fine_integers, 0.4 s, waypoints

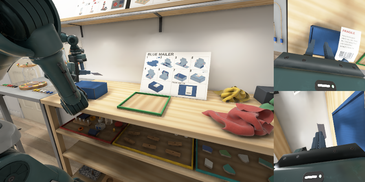R 504 0 160, 92 -36 -17, -17 1 -98, 0. L 546 97 151, 9 0 -100, -1 -100 0, 30. Base. Camera -183 -577 321, 89 32 -34, 33 -94 -3
50420,-10,16040,-11591,16008,-14020,0,54602,9714,15118,-31384,84,-1346,3022,0,0,0

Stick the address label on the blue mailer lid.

50414,-56,16044,-11588,16008,-14011,0,54617,9687,15113,-31375,83,-1348,3023,215,1003,-40
